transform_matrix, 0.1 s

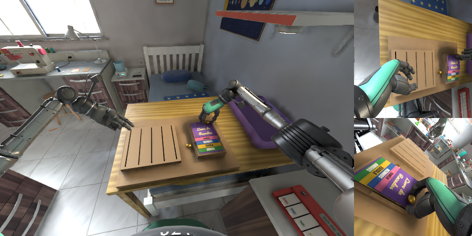R 570 -193 86, -1 0 -100, -12 99 0, 34, tips 15 22 124, 24 71 126, 6 71 125, -10 40 66, -22 39 60. L 452 193 188, -38 -81 -45, -67 -9 73, 21, tips 11 -37 124, 21 -80 125, 4 -67 125, -10 -40 66, -22 -39 59. Base. Head -2 41. Camera 104 -3 557, 73 -2 -69, -3 -100 0
right matrix: -0.993 -0.122 -0.009 0.570 -0.122 0.993 0.003 -0.193 0.009 0.004 -1.000 0.086; gripper: 0.034; thumb: 0.015 0.022 0.124; index: 0.024 0.071 0.126; middle: 0.006 0.071 0.125; ring: -0.010 0.040 0.066; little: -0.022 0.039 0.060
left matrix: 0.634 -0.674 -0.378 0.452 -0.582 -0.095 -0.808 0.193 0.509 0.732 -0.453 0.188; gripper: 0.021; thumb: 0.011 -0.037 0.124; index: 0.021 -0.080 0.125; middle: 0.004 -0.067 0.125; ring: -0.010 -0.040 0.066; little: -0.022 -0.039 0.059
base: 0.000 0.000 0.000
head: -0.030 0.711

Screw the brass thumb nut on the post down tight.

right matrix: -0.982 -0.186 -0.009 0.569 -0.186 0.982 -0.002 -0.193 0.009 -0.001 -1.000 0.087; middle: 0.006 0.072 0.125; ring: -0.010 0.041 0.066; little: -0.021 0.039 0.060
left matrix: 0.634 -0.674 -0.378 0.451 -0.582 -0.094 -0.808 0.193 0.509 0.732 -0.452 0.188; index: 0.020 -0.080 0.125; little: -0.021 -0.039 0.060
